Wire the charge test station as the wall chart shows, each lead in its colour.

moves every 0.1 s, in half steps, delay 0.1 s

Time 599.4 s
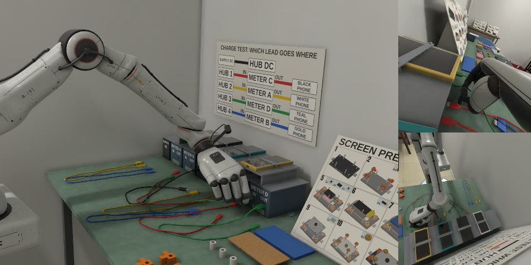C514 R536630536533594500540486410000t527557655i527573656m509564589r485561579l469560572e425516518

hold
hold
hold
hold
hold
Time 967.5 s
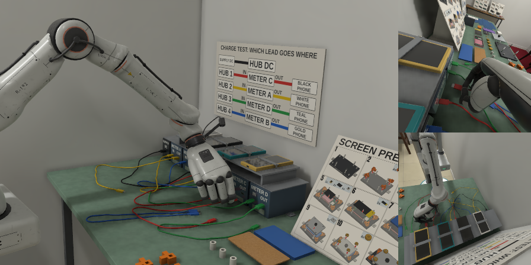C514 R526630542527595516535506406000t524560655i527577657m509562604r486557592l470555583e420510515

R500496500m500500495r500500496l501501496
R504488505501490502500r500501496
R507480510502480501500m500500496r500501496l500501497
R511484511502482501500t501510494i501490494m500500496r500501496l500501497
R515494510502490501500m500500496r500501496l500501497
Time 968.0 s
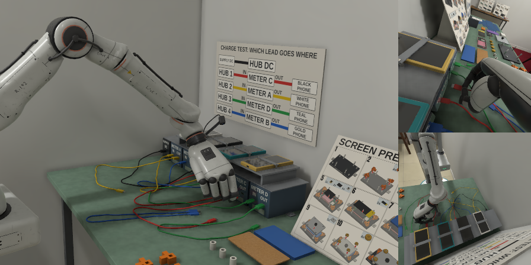C514 R527628543525595518542506409000t524559655i527576658m509561596r486558586l470557577e419508514

R512500507500496500500t502509495m500500496r500501496l500501497
Rm500501497
Ri502491495r499502498l500501498
Rm500502498r499502498
hold
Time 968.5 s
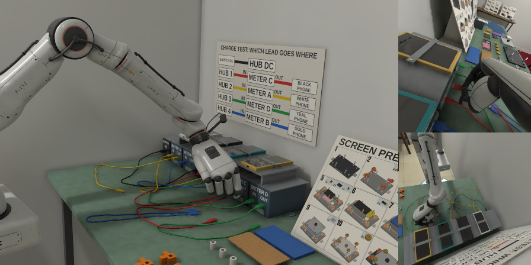C514 R529627545524595520546507411000t524559655i526576657m509562590r486559581l469559573e420509514

R500496500r500501499
R502494501r500501499
hold
R500498500
R502500499
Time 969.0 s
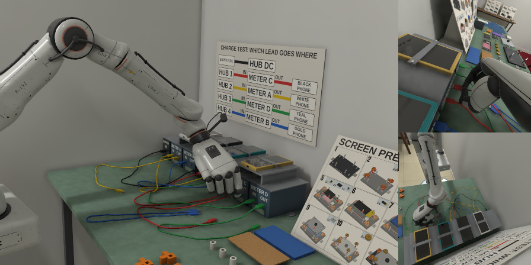C514 R529627545524595520546507411000t524559655i527576658m509564589r486561579l469559572e420509514

R502498501
Rt502510494i502490494
Rt502512493i502488493
Rt502514492i502486492
Rt503516491i503485491
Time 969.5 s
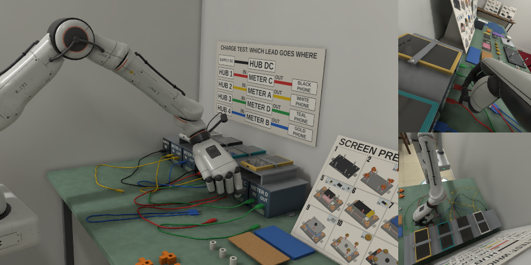C514 R530627546524595520546507411000t524559655i527576657m509564589r486561579l469559572e420510514

Rt503517490i504483490
Rt503519488i504481488
R500498500
R499498498
R499498498
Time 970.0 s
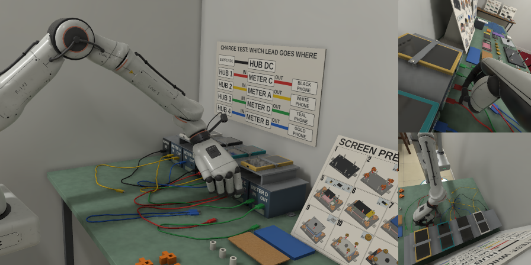C514 R530627546524595520546507411000t524560655i526576657m509564589r486561579l469559572e420510514

R500500500
hold
R502498501
hold
hold
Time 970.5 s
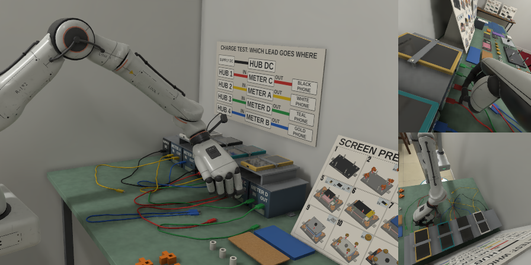C514 R530627546524595520546507411000t524560655i527576657m509564589r486561579l469559572e420510514

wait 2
R500496500
R498496499
hold
R498498499
Rt503517490i503483490
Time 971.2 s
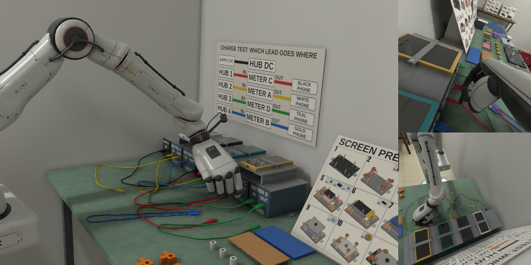C514 R530627546524595520546507411000t524560655i527576657m509564589r486561579l469559572e420509514

Rt502513493i502487493m500501499r500501499l500501499
Rt501509495i501491495
hold
R499500498t502510495l501500501
Rm500500501
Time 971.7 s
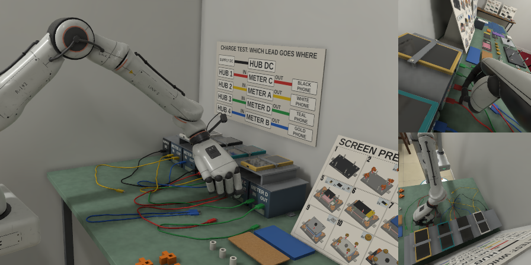C514 R529627546524595520546507411000t524559655i526576658m509565588r486562579l468560571e420509514

Rl501499501
hold
Rr499500500
R500498500
R502498499
hold
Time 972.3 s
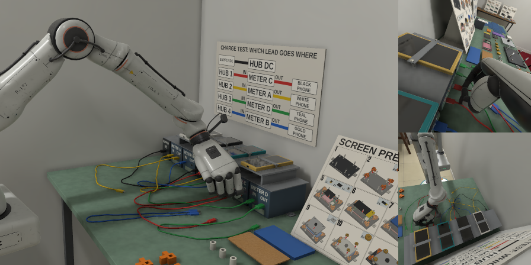C514 R530627546524595520546507411000t524559656i526576658m509564589r485561579l469559572e420510514

R500498500
hold
hold
Rt502511494i502489494
Rt502514492i503487492
R501498502t503516491i503485491
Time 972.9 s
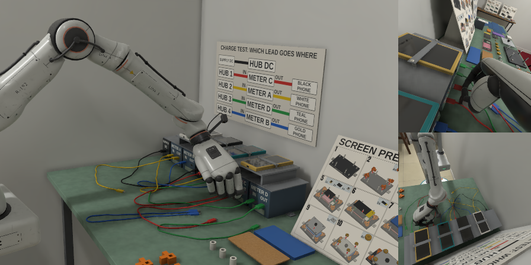C514 R530627546524595520546507411000t524559655i526576658m509564589r485561579l469559572e420510514

R502496501t503517490i503483490
R503496503t502519488i502482488
R506494507i501482488
hold
hold
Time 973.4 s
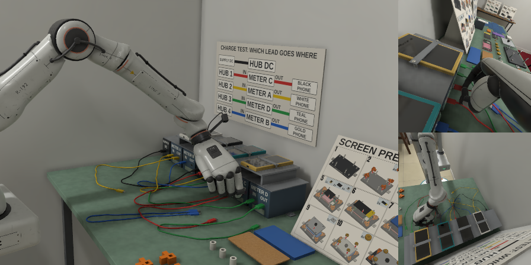C514 R530627546524595520546507411000t524560655i526576657m509565589r485561579l469559572e421510514

hold
R503498503
R505498505
R506496507
R506496507
hold
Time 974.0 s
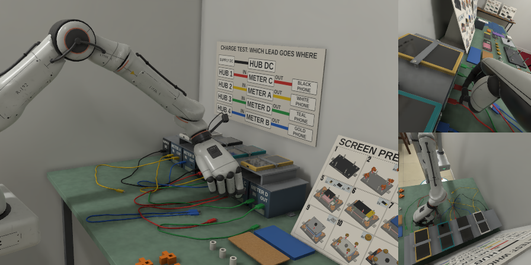C514 R531627546524595520546507411000t524560655i526576657m509565589r485561579l469559572e421511515

hold
R508498508
R513496509
hold
R505498505
